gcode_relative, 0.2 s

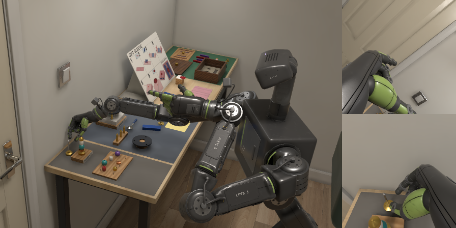R 730 -407 72, 39 53 -75, 79 -61 -1, 8, tips 15 30 125, 15 63 125, 6 44 74, -10 41 66, -21 39 59. L 409 -17 498, 48 -88 1, -87 -48 -6, 72, tips 15 12 123, 15 -105 124, 6 -43 74, -10 -40 66, -21 -39 59. Base. Camera 622 1174 1094, -17 -85 -49, -99 15 8

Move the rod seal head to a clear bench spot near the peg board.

T1 G91 G1 X10.5 Y12.7 Z-8.5
T2 G91 G1 X0.0 Y0.0 Z0.0 A0.0 B0.0 C0.0 S72.1
